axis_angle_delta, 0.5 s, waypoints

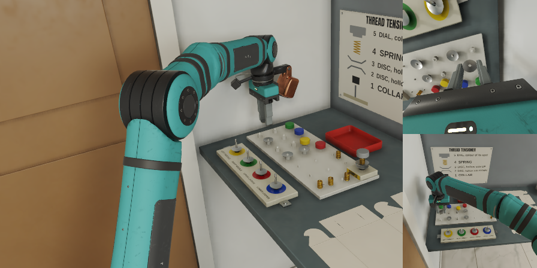R 665 596 75, 0 0 -100, -2 100 0, 31. Camera 163 -444 600, 24 87 -43, 94 -32 -14

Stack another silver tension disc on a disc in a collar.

position: -11.3 -3.9 1.1; rotation: -0.42 0.85 0.32 0.2; gripper: 2.5
